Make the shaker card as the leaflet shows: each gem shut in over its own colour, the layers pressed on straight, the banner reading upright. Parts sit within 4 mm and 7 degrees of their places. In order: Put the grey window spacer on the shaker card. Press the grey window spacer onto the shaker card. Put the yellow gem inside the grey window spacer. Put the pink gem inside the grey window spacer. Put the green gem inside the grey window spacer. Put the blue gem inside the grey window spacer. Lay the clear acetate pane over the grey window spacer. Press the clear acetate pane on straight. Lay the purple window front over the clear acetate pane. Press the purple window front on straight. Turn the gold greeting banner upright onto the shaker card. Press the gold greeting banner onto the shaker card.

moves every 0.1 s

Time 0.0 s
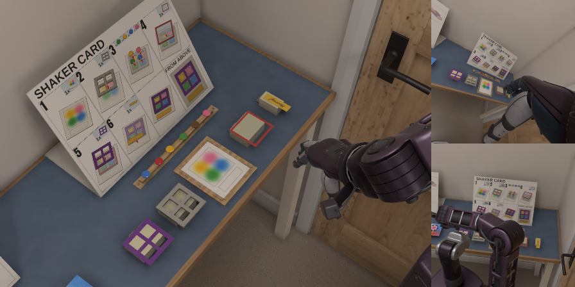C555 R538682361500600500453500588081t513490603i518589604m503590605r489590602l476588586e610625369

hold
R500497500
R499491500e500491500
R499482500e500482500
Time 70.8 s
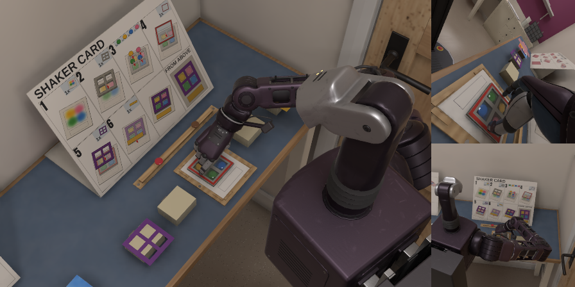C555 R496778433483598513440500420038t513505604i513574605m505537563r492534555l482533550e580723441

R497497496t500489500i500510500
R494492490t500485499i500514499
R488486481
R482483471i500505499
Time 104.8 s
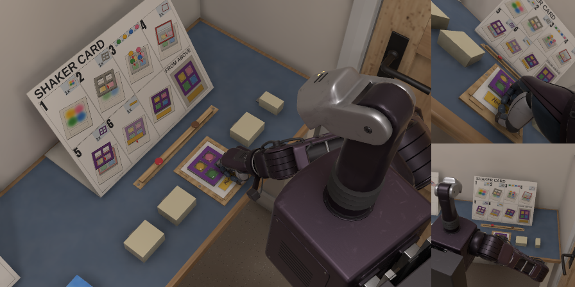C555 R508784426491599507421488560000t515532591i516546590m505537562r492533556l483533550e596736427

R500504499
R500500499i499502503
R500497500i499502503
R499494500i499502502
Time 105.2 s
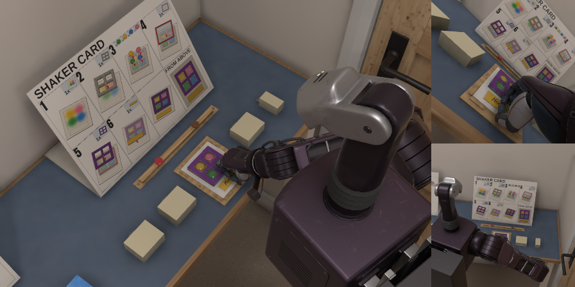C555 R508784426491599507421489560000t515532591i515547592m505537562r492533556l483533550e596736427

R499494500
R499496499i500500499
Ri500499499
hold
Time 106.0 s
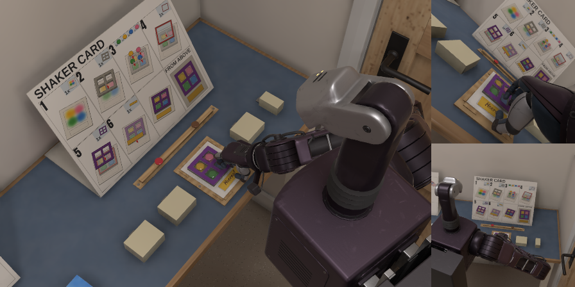C555 R508777426490599508421488560021t513517592i513564592m505537562r492533556l483533550e595734429

R492468504507500509500
R490469505510500512500
R489474505511500513500
R491481504509500511500
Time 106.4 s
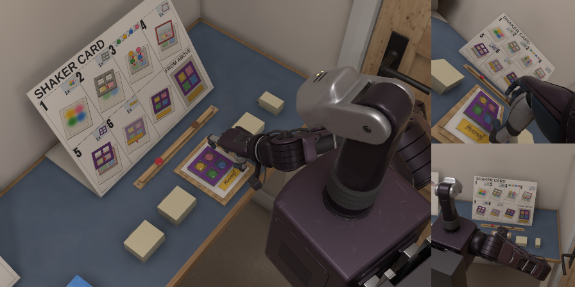C555 R503765429474594520425467557035t513507593i513572594m505537562r492533556l483533550e597733429

R493487502505500508500
R496494501503500504500
R498498500
hold
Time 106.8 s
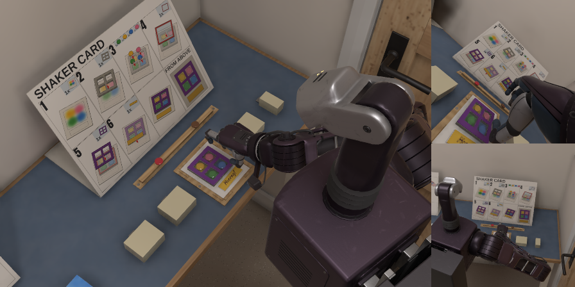C555 R502762430469592524427461556035t513507593i513572594m505537562r492533556l483533550e597734429

hold
hold
hold
hold
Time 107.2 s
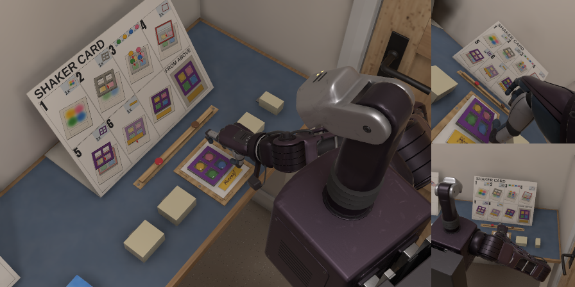C555 R502762430469592524427461556035t513507593i513572594m505537562r492533556l483533550e597734429

hold
hold
hold
hold
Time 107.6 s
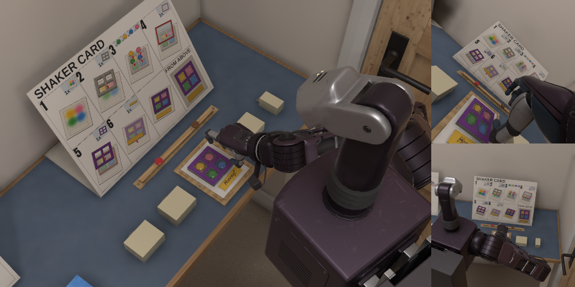C555 R502762430469592524427461556035t513507593i513572594m505537562r492533556l483533550e597734429

done
